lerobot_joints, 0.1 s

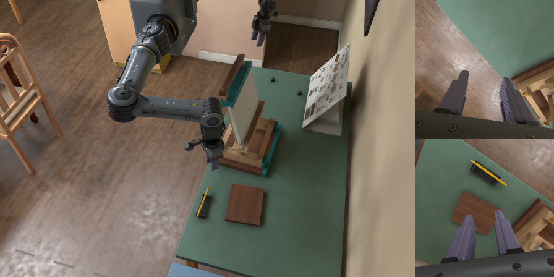R joints 102 91 -112 114 -81 -4 70, 329 -500 319, 0 0 -100, -67 74 0, 30. L joints 120 56 -132 126 -70 12 13, 349 297 351, -15 -2 -99, 63 -77 -8, 48. Torso joints 576. Base. Camera 574 -1334 1464, -20 63 -75, 96 27 -2
{"right_j1.pos": 101.9, "right_j2.pos": 91.5, "right_j3.pos": -111.7, "right_j4.pos": 113.9, "right_j5.pos": -81.4, "right_j6.pos": -4.1, "right_j7.pos": 70.1, "right_grip.pos": 32, "left_j1.pos": 119.6, "left_j2.pos": 56.2, "left_j3.pos": -132.2, "left_j4.pos": 125.9, "left_j5.pos": -69.9, "left_j6.pos": 11.8, "left_j7.pos": 13.3, "left_grip.pos": 51, "t1.pos": 575.5, "forward.pos": 0.0, "left.pos": 0.0, "turn_left.pos": 0.0}

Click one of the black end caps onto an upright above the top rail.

{"right_j1.pos": 102.0, "right_j2.pos": 91.5, "right_j3.pos": -111.6, "right_j4.pos": 113.9, "right_j5.pos": -81.6, "right_j6.pos": -4.0, "right_j7.pos": 70.2, "right_grip.pos": 32, "left_j1.pos": 111.6, "left_j2.pos": 63.0, "left_j3.pos": -128.9, "left_j4.pos": 117.8, "left_j5.pos": -68.5, "left_j6.pos": 8.6, "left_j7.pos": 10.7, "left_grip.pos": 51, "t1.pos": 574.4, "forward.pos": 0.0, "left.pos": -0.1, "turn_left.pos": 0.0}
